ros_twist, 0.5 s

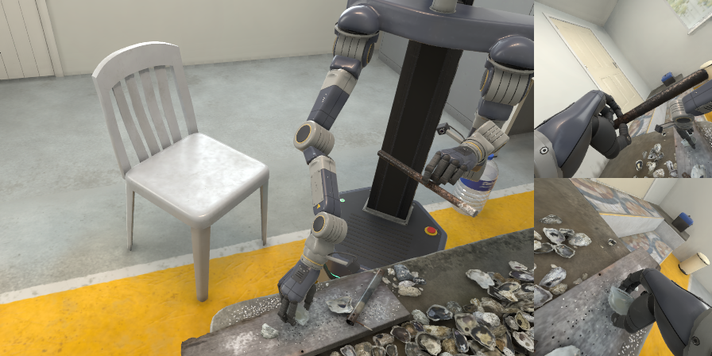R 678 -81 63, 4 8 -100, 94 -35 1, 41, tips 15 19 124, 24 75 126, 6 75 125, -10 41 62, -22 39 57. L 449 107 389, 66 -29 -69, -64 27 -72, 2, tips 18 -37 105, 18 -62 107, 6 -45 63, -10 -43 56, -22 -42 50. Camera 1341 105 1021, -72 -32 -61, -45 89 5

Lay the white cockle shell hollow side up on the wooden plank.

right_twist: {linear: {x: 0.002, y: -0.002, z: -0.036}, angular: {x: 0.00, y: 0.00, z: 0.00}}
right_gripper: {position: 0.038}
right_thumb: {thumb_x: 0.000, thumb_y: 0.000, thumb_z: 0.000}
right_index: {index_x: 0.000, index_y: 0.000, index_z: 0.000}
right_middle: {middle_x: 0.000, middle_y: 0.000, middle_z: 0.000}
right_ring: {ring_x: 0.000, ring_y: 0.000, ring_z: 0.000}
right_little: {little_x: 0.000, little_y: 0.000, little_z: 0.000}
left_twist: {linear: {x: 0.000, y: 0.000, z: 0.000}, angular: {x: 0.00, y: 0.00, z: 0.00}}
left_gripper: {position: 0.000}
left_thumb: {thumb_x: 0.000, thumb_y: 0.000, thumb_z: 0.000}
left_index: {index_x: 0.000, index_y: 0.000, index_z: 0.000}
left_middle: {middle_x: 0.000, middle_y: 0.000, middle_z: 0.000}
left_ring: {ring_x: 0.000, ring_y: 0.000, ring_z: 0.000}
left_little: {little_x: 0.000, little_y: 0.000, little_z: 0.000}
